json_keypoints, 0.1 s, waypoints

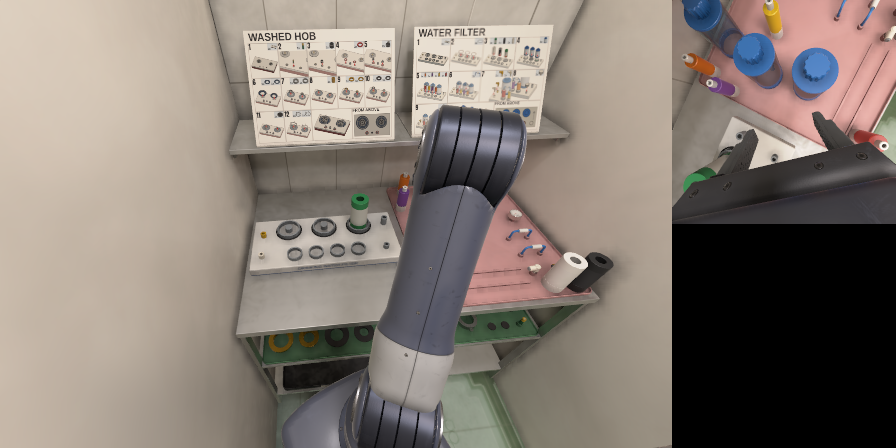R 449 -403 225, 15 -34 -93, -92 -39 0, 80. Base. Camera 15 118 738, 64 -30 -70, -43 -90 0
{"arm": {"points": [430.9, -361.4, 336.5, 494.9, -383.3, 225.4, 402.5, -421.8, 224.9]}, "base": [0.0, 0.0, 0.000]}

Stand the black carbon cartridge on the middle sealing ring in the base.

{"arm": {"points": [380.8, -411.7, 331.1, 442.1, -446.0, 221.7, 345.6, -472.6, 221.7]}}
